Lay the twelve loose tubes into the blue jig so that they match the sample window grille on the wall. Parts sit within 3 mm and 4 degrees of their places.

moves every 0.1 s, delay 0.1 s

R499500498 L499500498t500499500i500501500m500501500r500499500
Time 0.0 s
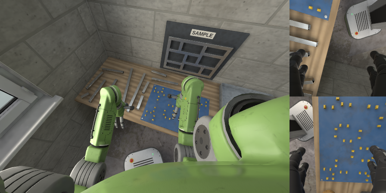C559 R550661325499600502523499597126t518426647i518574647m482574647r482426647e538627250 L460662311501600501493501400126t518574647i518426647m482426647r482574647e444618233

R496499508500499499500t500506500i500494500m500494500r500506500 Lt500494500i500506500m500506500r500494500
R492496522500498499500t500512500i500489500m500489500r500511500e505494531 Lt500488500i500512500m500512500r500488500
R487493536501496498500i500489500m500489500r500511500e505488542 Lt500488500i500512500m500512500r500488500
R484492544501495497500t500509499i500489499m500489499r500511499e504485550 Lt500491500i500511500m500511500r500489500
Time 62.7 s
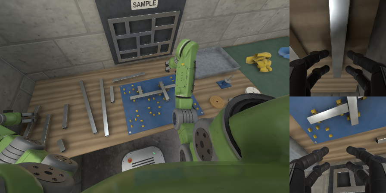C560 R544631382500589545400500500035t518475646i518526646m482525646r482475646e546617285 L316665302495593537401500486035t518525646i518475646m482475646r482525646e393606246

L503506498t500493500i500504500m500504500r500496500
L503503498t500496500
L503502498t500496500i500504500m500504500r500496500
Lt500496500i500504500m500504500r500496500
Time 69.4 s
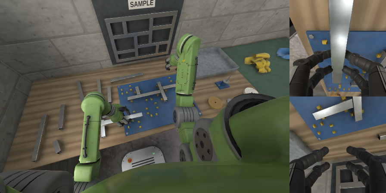C559 R545625382501589546400501500035t518475646i518526646m482525646r482475646e545614286 L472652302537593510475500597019t518517645i518483645m482482645r482517645e450616217

B510451501
B512445500
B513441501
B513438501
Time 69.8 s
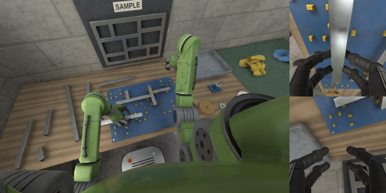C559 R543625383500589546400500501035t518475646i518526646m482525646r482475646e540614286 L471651302536593510475500597019t518517645i518483645m482483645r482517645e445616217

B514436501
B514437501
B514438501
B513440501
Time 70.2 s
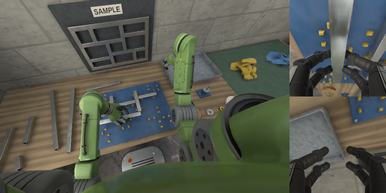C559 R540626384500589545400500500035t518475646i518526646m482525646r482475646e537613288 L468652304536593509475500597019t518517645i518483645m482483645r482517645e443616219

B513443501
B511449501
B509455500
B508462500
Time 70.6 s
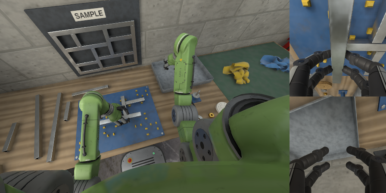C559 R539625384500589545400500500035t518475646i518526646m482525646r482475646e536613288 L467651303536593510475500597019t518517645i518483645m482482645r482517645e443616219

B507471501
B504481501
B502490500
hold
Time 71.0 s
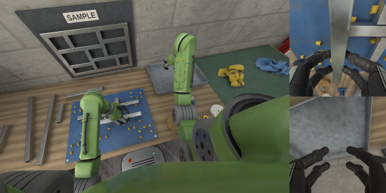C559 R541624387500589546400500500035t518475646i518526646m482525646r482475646e541613295 L469652307536593510475500597019t518517645i518483645m482483645r482517645e447616226

hold
hold
hold
hold
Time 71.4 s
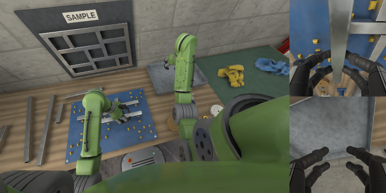C559 R542626388500589545400500500035t518475646i518526646m482525646r482475646e543613295 L470652307536593509475500597019t518517645i518483645m482483645r482517645e448616227

hold
hold
hold
L502507493500499501500
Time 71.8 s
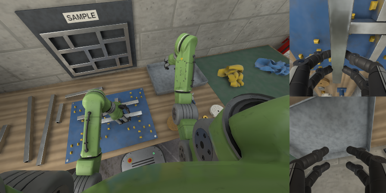C559 R542625388500589545400500500035t518475646i518526646m482525646r482475646e543613296 L470652308536593510475500597019t518517645i518483645m482482645r482517645e448616228

L504514487500498501500
L504515489
L501512495
L499511500
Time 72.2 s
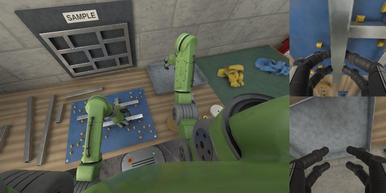C559 R542625388500589545400500500035t518475646i518526646m482525646r482475646e543613296 L471657304535593510473500596019t518517645i518483645m482483645r482517645e448618223

L499510502
L500507502
L499505501
L499506499
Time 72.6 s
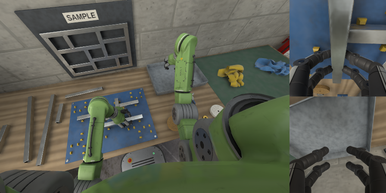C559 R542626388500589545400500500035t518475646i518526646m482525646r482475646e543613296 L471661305535593510473500596019t518517645i518483645m482483645r482517645e448620223

L500507499
L500505499
Re500499500 Le500508502
hold
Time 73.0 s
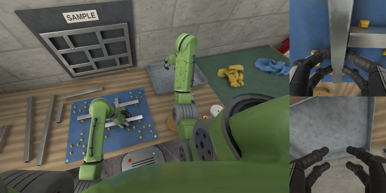C559 R542625388500589545400500500035t518475646i518526646m482525646r482475646e543613296 L471664305535593510473500596019t518517645i518483645m482483645r482517645e448621223

hold
L500500499t500485494i500524490m500525489r500474488
L500502499t500495498i500509497m500509497r500491497
Lt500501500i500499500m500499500r500501500
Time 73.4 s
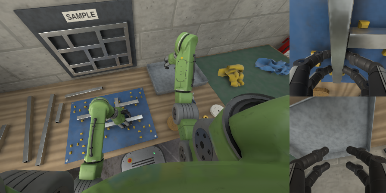C559 R542624388500589545400500500035t518475646i518526646m482525646r482475646e543612296 L471664305535593510473500596019t518517645i518482645m482482645r482517646e448622223

Lt500501500i500499500m500499500r500501500
L500498499t500501500i500498500m500498500r500501500
L500494499t500502500i500498500m500498500r500501500
L500480499t500503500i500497500m500497500r500503500
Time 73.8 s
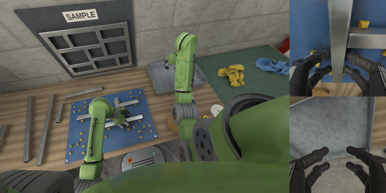C559 R542625388500589545400500500035t518475646i518526646m482525646r482475646e543612296 L471663305535593510473500596024t518520646i518480646m482480646r482520646e448622224

L499469501m500498500
L492476514t500502500i500497500m500497500r500504500
L483489529500501500500t500502500r500503500
L474495540500502500500t500502501i500498501m500497501
